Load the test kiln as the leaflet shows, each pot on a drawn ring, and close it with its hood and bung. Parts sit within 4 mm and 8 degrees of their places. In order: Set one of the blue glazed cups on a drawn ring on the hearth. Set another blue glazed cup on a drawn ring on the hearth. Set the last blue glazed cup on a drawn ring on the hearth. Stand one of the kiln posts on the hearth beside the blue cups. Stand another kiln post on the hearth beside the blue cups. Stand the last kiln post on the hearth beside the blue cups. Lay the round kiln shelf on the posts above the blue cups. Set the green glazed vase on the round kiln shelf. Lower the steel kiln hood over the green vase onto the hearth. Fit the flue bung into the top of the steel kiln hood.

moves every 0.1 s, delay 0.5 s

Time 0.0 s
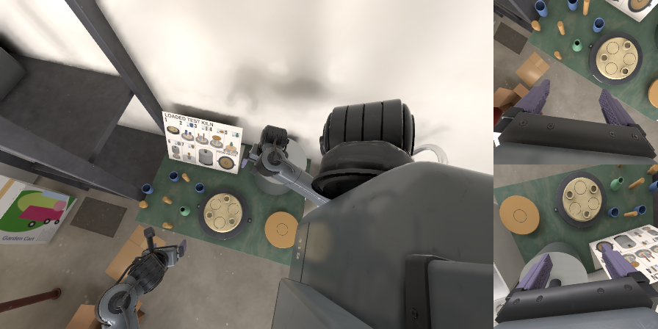C568 R508687318479597489407483533094e576644267 L429696249489595531599508511094e458632156 E425568

hold
B500500498
B499501493
B497503485
B496505478
B495506471
B493508464
B492509457
B491510451
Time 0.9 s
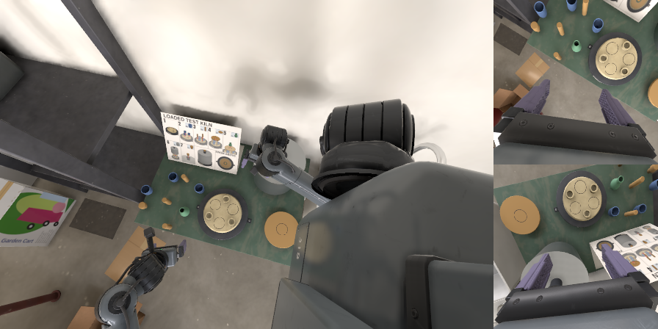C568 R509687318478597489407483534094e576644267 L429696250489595531599508511094e458632156 E425568

B491511446
B490513441
B489514436
B488515431
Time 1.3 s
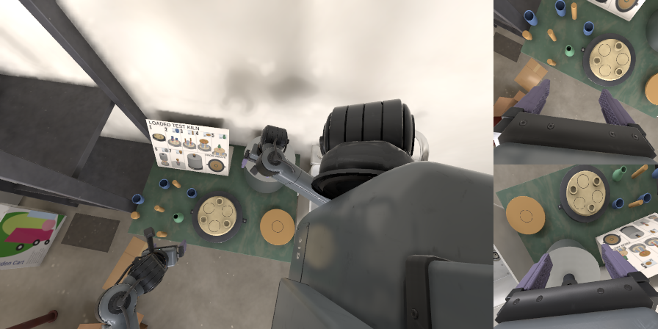C569 R511687315478597489408483534094e578644264 L431697247490595531599508510094e460633153 E425568

B488515427
B487516424
B487517422
B486517420
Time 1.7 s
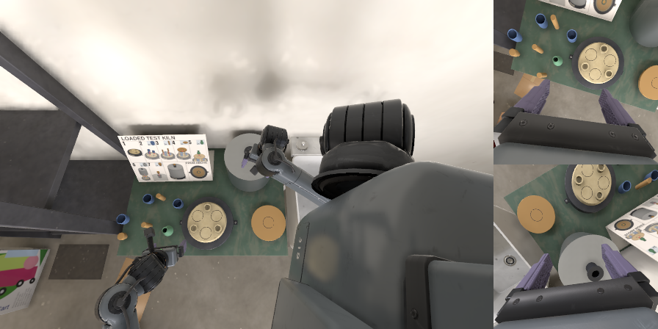C568 R514688317478597490409483538094e579644262 L432697253491595531600508506094e456633158 E425568

B486517419
B486517418
B487518418
B487518419
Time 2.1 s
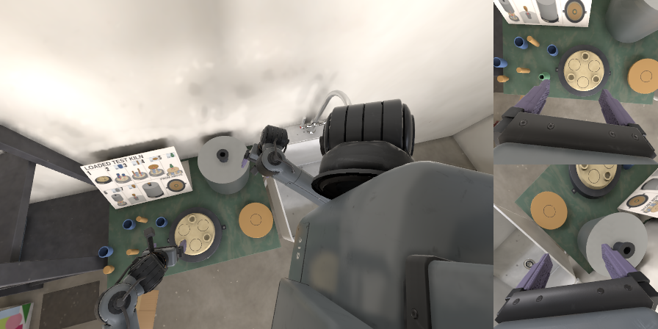C568 R509687318478597489408483535094e574644267 L429697250490595531599508509094e458633155 E425568

B486517421
B487516423
B487516425
B488515429
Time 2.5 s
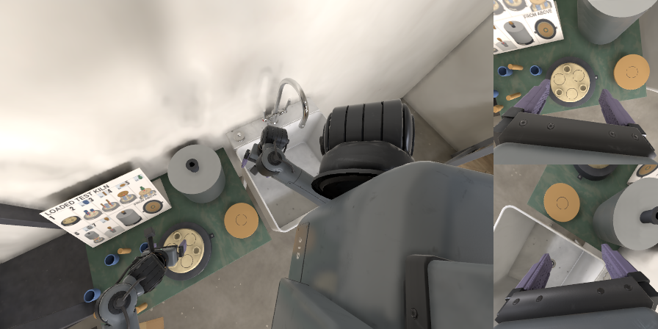C568 R508683321478597490408483536094e572640270 L427693254490595531599508509094e455628158 E425568

B489514433
B489513437
B490512441
B491511447
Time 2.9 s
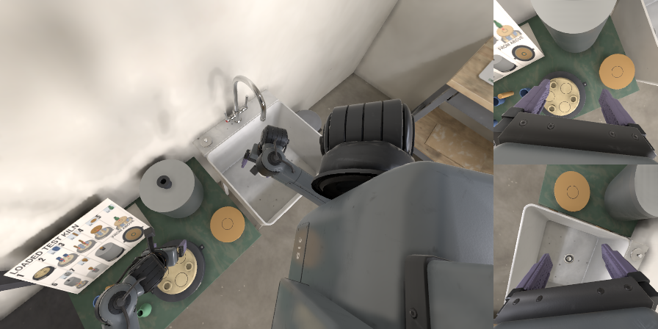C568 R514688317478597490408483535094e578645266 L433698250490595531599507509094e461634155 E425568

B492510453
B493509460
B494507466
B495505473
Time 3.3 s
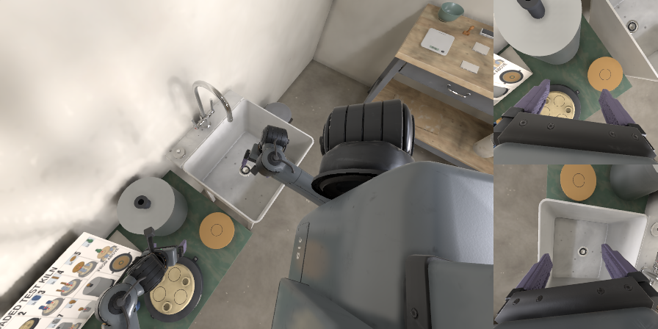C567 R515685321478597490409483537094e581641266 L433694255491595531599507507094e458630161 E425568

B496504480
B497503487
B499501494
hold
